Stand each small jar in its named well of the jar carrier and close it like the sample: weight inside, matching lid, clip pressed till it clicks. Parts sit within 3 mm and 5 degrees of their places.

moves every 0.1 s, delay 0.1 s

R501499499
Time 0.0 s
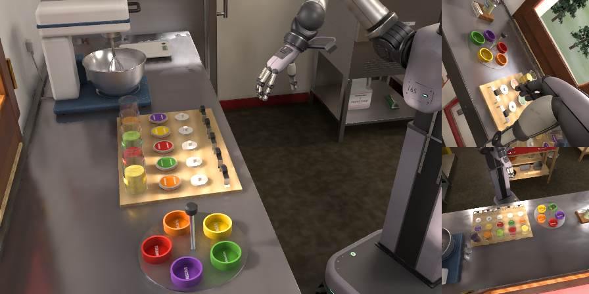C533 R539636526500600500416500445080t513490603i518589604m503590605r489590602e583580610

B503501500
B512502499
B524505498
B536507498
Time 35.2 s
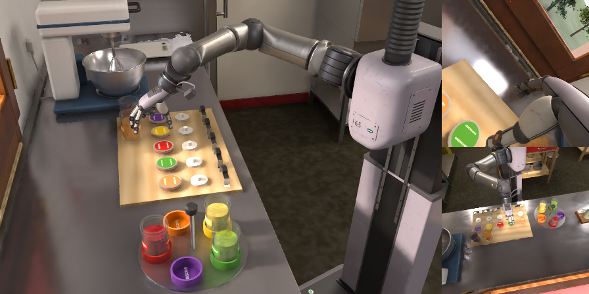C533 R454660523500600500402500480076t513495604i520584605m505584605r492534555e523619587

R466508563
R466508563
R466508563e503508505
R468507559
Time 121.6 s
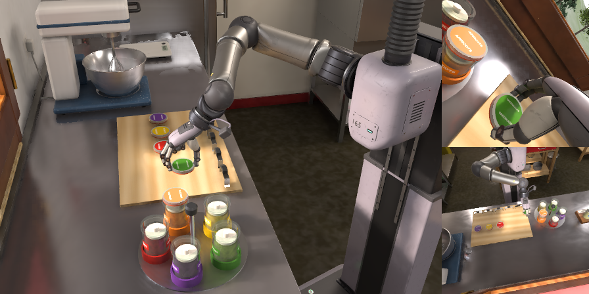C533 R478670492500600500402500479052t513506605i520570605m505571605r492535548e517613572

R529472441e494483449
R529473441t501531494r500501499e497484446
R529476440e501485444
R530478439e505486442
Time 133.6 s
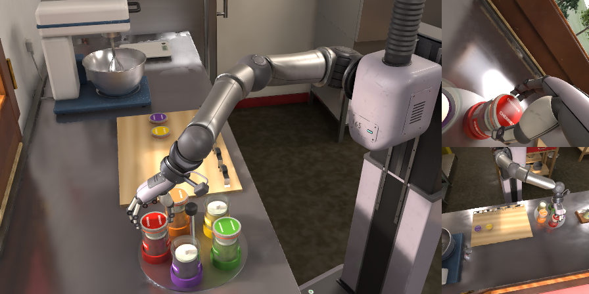C533 R465671441500600500402500479056t512505605i520573605m505574605r492536547e520618515

Rt500497500i500504500m500504500
Rt501496500i500504500m500504500r500499504
Rm500502500r500498505
R501496501r500498505
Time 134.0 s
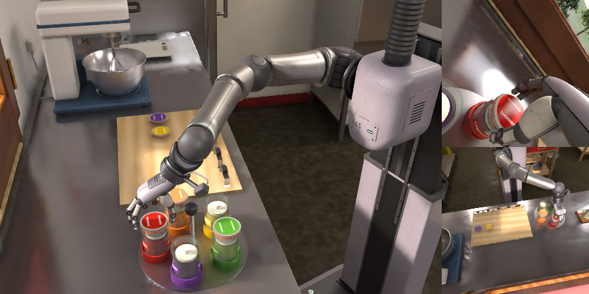C533 R466671441500600500402500479064t512502605i520577606m505578605r492535549e520618515

R501486504r500499504
R500476511t500496500i500504500m500504500r500500503
R499475529
R497482548e484482552
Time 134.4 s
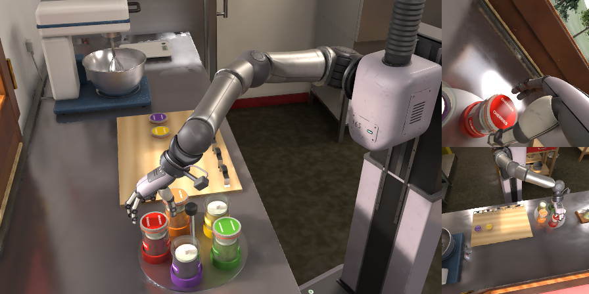C533 R465666443500600500402500479069t513498605i520580606m505580605r492534554e520616517

R496492562r500500501e483486565
R495499568e487490568
R496504569e492495567
R496506569e497499566
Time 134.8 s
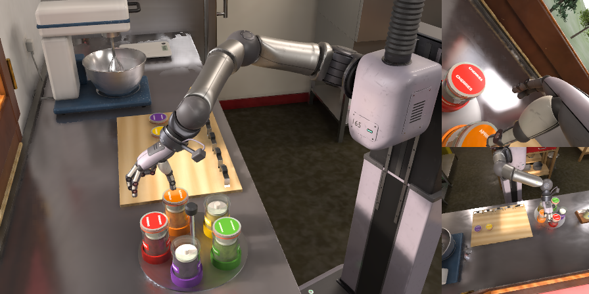C533 R463664463500600500402499479073t512497605i520582606m505582605r492534555e515610536

R496507568e501504564
R496509569
R496509568
R496510568
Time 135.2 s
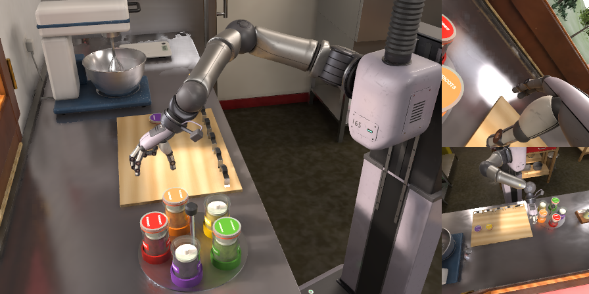C533 R461667487500600500402500479073t512497605i520582606m505582605r492534555e514611558

R496510568
R496512568
R496511568
R496512568
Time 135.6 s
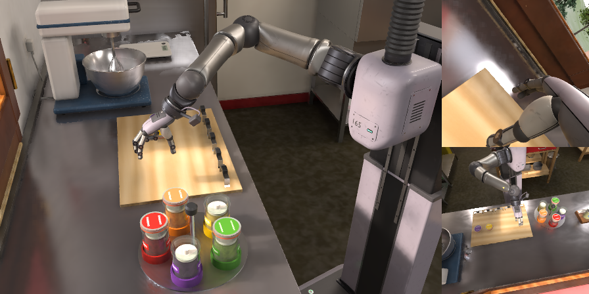C533 R459671510500600500402500479073t512497605i520582606m505582605r492534555e519614577

R496512568
R496511567
R496512567
R496511568501501500500
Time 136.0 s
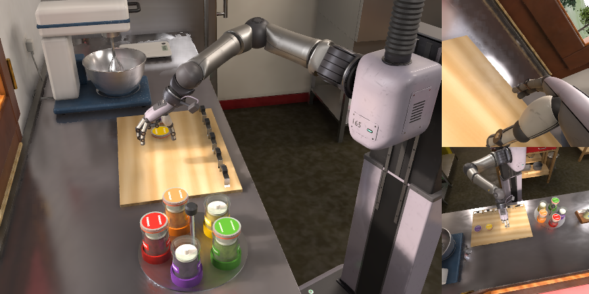C533 R457675533500600499402500479073t512497605i520582606m505582605r492534555e528621593

R496512568
R496511567
R496510561
R497509551
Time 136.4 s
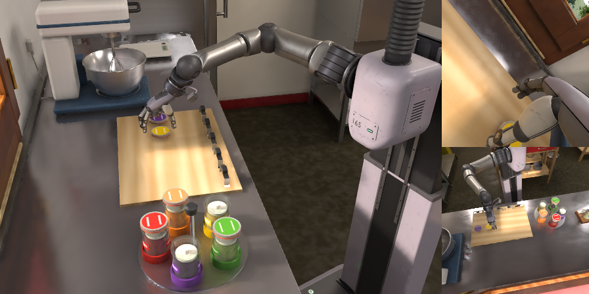C533 R455679555500600500402500480073t512497605i520582606m505582605r492534555e538628603

R498505533
hold
hold
hold
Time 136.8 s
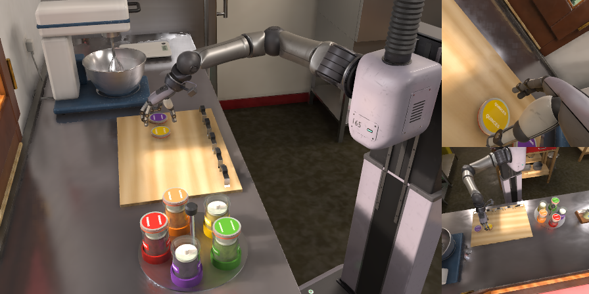C533 R454681566500600500402500480073t512497605i520582606m505582605r492534555e543632607

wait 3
R500500499
hold
hold
R500499499
hold
hold
R501510499
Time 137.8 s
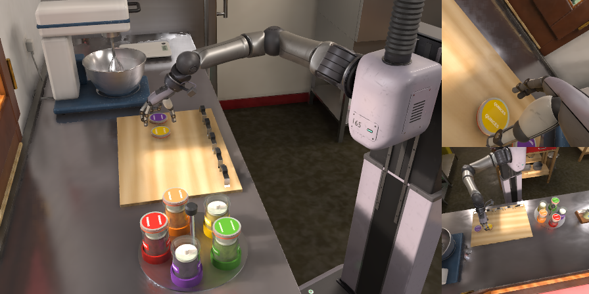C533 R454681566500600500402500480073t512497605i520582606m505582605r492534555e543632607

R502520498
R502524499
R502521499
R501513499
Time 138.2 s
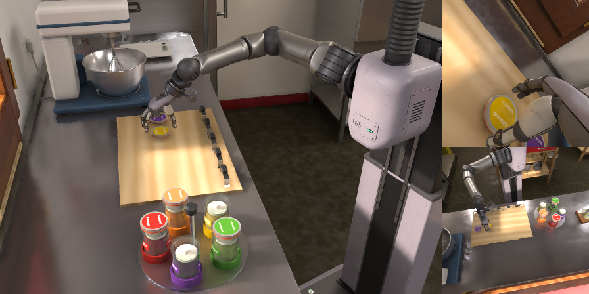C533 R454687566500600500402500480073t512497605i520582606m505582605r492534555e542632606

hold
hold
Rt500503500i500497500m500496500
Rt500511500i500489500m500488500
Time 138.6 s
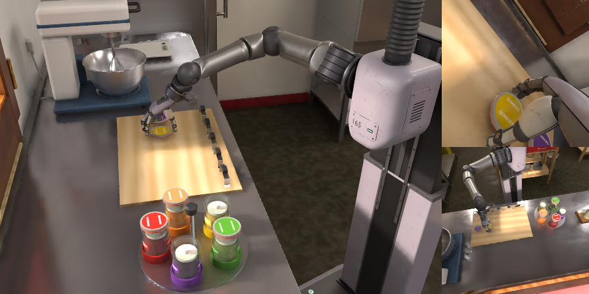C533 R454689566500600500402500480073t512497605i520582606m505582605r492534555e542632606

Ri500489500
Rt500509500i500490500m500490500
Rt500498500i500501500m501500500
Rt500510500i499497500m500495499r500500499
Rt501523498i499492499m500490498r500500497
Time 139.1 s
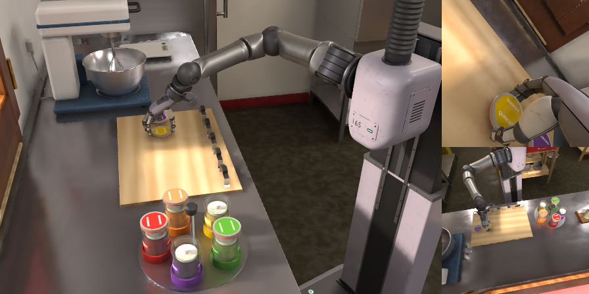C533 R454689566500600500402500480056t513503605i520572606m505573606r492534555e542632606

Rt502531495i499486499m500486497
R501498498m500486497
R505490489t502530494i499484498m500483496r500500498
R510481477i498484498r500500498
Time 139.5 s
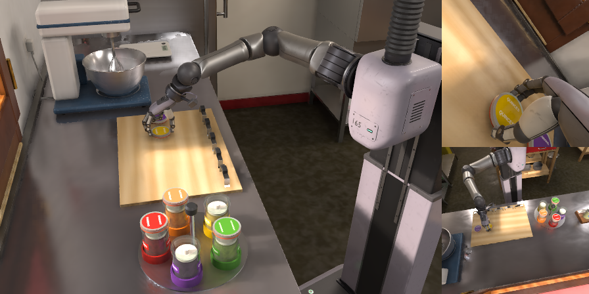C533 R454689566500600500402500480052t513507605i521571606m505572605r492534553e542632606

R516476461r500500498
R521476449r500500498
R524479441
R526481438r500500498
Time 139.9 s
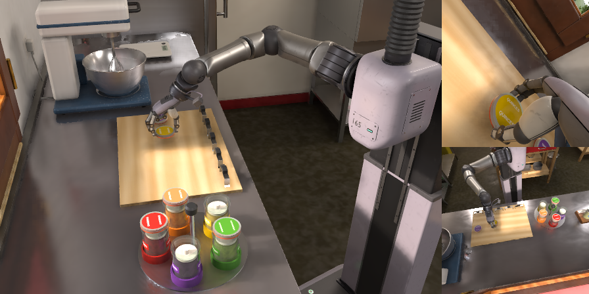C533 R459682553500600500402500480052t513507605i520571605m505572605r492534550e541631606

R527482438
R527482438
R527483437r500501499e475482477
R527484437
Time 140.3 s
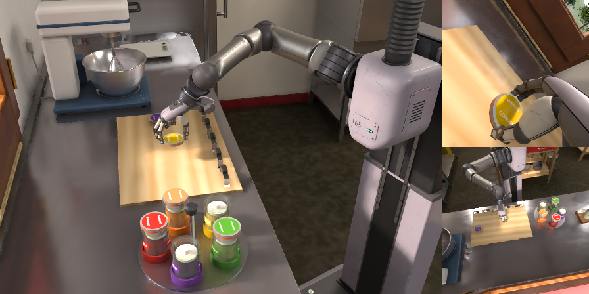C533 R468676533500600500402500480052t513507605i520571605m505572605r492534548e535626601

R527485437
R527484437
R527485437499499499500r500501499
R527485437
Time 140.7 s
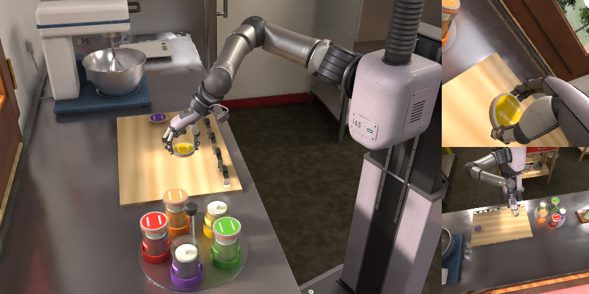C533 R477671512500600501402500480052t513507605i520571605m505572605r492535548e526619590

R527485437
R527486436e481479445
R528487436e484483442
R528489436e488485440
